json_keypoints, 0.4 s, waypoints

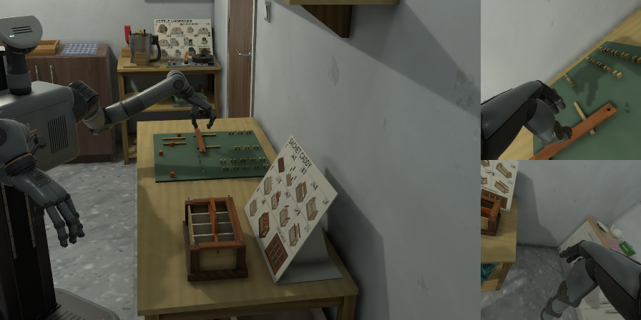R 534 -335 274, 0 0 -100, 100 0 0, 96, tips 17 -13 122, 29 106 123, 6 107 125, -18 107 121. L 193 756 106, 1 -1 -100, -78 -62 0, 36, tips 17 -20 123, 26 -73 125, 6 -73 125, -13 -40 66. Base. Camera 1363 -1011 879, -44 80 -40, 87 49 2
{"right": {"points": [534.2, -335.6, 393.7, 476.2, -335.5, 273.7, 592.2, -335.5, 273.7], "thumb": [16.8, -12.7, 121.9], "index": [29.1, 106.0, 123.5], "middle": [5.6, 107.0, 124.6], "ring": [-18.0, 106.8, 121.1]}, "left": {"points": [191.7, 756.4, 226.4, 171.0, 738.1, 106.3, 214.9, 772.9, 106.5], "thumb": [16.6, -20.4, 123.4], "index": [25.9, -73.1, 124.7], "middle": [5.6, -72.9, 124.6], "ring": [-13.1, -40.4, 66.5]}, "base": [0.0, 0.0, 0.000]}

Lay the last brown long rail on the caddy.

{"right": {"points": [534.7, -335.7, 393.4, 476.6, -335.7, 273.5, 592.6, -335.7, 273.4]}, "left": {"points": [173.4, 769.1, 182.7, 152.2, 751.2, 62.7, 196.1, 786.1, 62.8], "thumb": [16.5, -20.5, 123.4], "index": [26.2, -72.6, 124.8], "middle": [5.6, -72.9, 124.5], "ring": [-13.3, -40.2, 66.0]}}
